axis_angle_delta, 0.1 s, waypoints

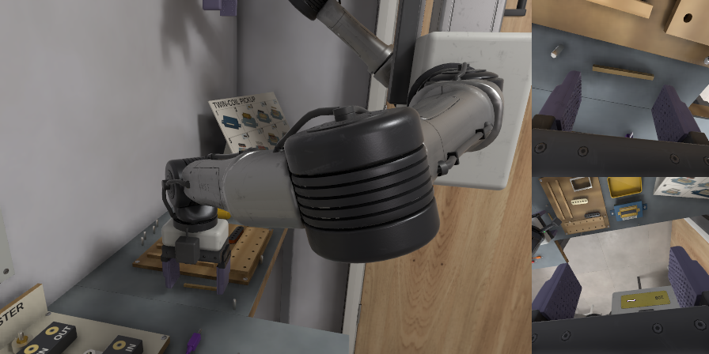R 500 30 487, 0 0 -100, 0 -100 0, 94. L 428 364 29, 0 0 -100, -100 -6 0, 76. Base. Camera 211 849 381, 20 -93 -31, -97 -22 3

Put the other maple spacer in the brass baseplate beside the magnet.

right position: 0.0 -0.1 -0.1
left position: -0.1 0.0 -1.0
base: 0.0 0.0 0.0
